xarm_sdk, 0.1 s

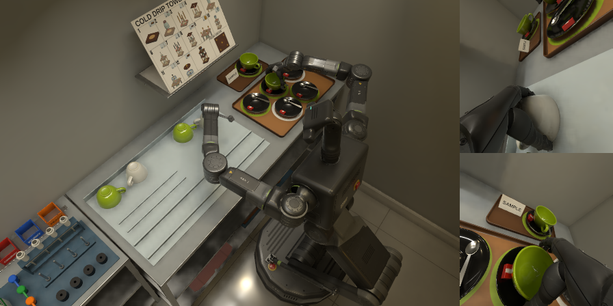R 592 -447 62, 0 4 -100, 94 -35 -2, 96, tips 15 -23 117, 21 117 117, 3 117 119, -13 117 116, -28 113 96. L 703 -25 22, 26 15 -96, -50 87 0, 87, tips 15 4 125, 21 -99 125, 3 -98 125, -12 -92 122, -28 -93 108. Base. Camera -79 754 1284, 37 -45 -81, -77 -64 0
right.set_servo_cartesian([592.2, -447.2, 61.5, -179.1, -2.3, 69.7])
right.set_gripper_position(850)
right.move_thumb(15.1, -22.9, 116.8)
right.move_index(21.0, 116.8, 117.3)
right.move_middle(3.5, 116.6, 119.3)
right.move_ring(-12.9, 117.5, 115.7)
right.move_little(-28.2, 113.5, 95.6)
left.set_servo_cartesian([702.6, -25.0, 22.3, 180.0, 17.2, -149.9])
left.set_gripper_position(772)
left.move_thumb(14.9, 3.9, 125.2)
left.move_index(20.9, -99.1, 125.2)
left.move_middle(3.4, -97.5, 125.4)
left.move_ring(-12.0, -91.9, 121.7)
left.move_little(-27.9, -93.1, 107.9)
base.move(0.0, 0.0, 0.0)

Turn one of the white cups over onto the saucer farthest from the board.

right.set_servo_cartesian([591.9, -446.7, 76.8, -179.0, -2.3, 69.7])
right.move_thumb(15.3, -23.9, 116.9)
right.move_index(20.9, 117.2, 117.7)
right.move_middle(3.5, 116.7, 119.2)
right.move_ring(-12.8, 117.5, 115.7)
right.move_little(-28.3, 114.2, 95.4)
left.set_servo_cartesian([702.8, -24.9, 21.6, 179.9, 17.1, -150.0])
left.set_gripper_position(641)
left.move_thumb(15.8, -23.2, 127.2)
left.move_index(20.2, -79.7, 127.5)
left.move_middle(3.9, -85.7, 125.4)
left.move_ring(-12.0, -91.7, 121.7)
left.move_little(-27.9, -93.1, 108.1)
